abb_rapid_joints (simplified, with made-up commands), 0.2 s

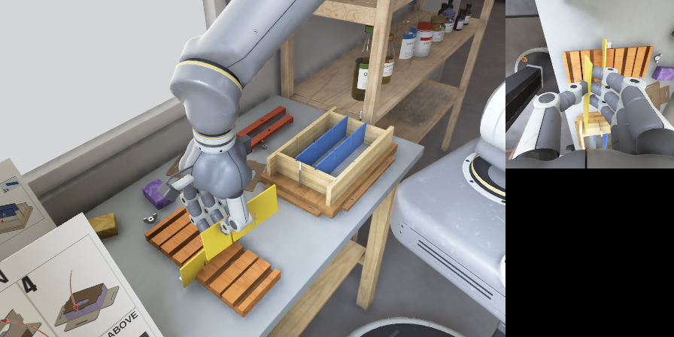R joints -83 20 -29 120 -3 45 28, 327 384 188, 10 2 -100, 98 17 10, 0, tips 0 -13 175, 30 8 178, 0 9 177, -30 8 178. Torso joints 805. Camera -114 569 675, 67 -39 -62, -55 -84 -6
MoveAbsJ [-83.1,19.7,-29.0,120.2,-2.9,45.0,28.0], v10, fine, tool0;
g_MoveTo 0.0;
Set_thumb [0.0,-13.3,175.4];
Set_index [30.3,8.5,178.1];
Set_middle [0.0,8.6,177.1];
Set_ring [-30.3,7.7,178.4];
Set_torso [804.6];

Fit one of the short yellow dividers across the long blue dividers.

MoveAbsJ [-82.5,17.5,-33.2,123.4,-4.4,44.6,34.6], v300, fine, tool0;
Set_thumb [0.0,4.4,167.0];
Set_index [30.3,-0.8,174.4];
Set_middle [0.0,1.4,174.4];
Set_ring [-30.3,-2.8,174.2];
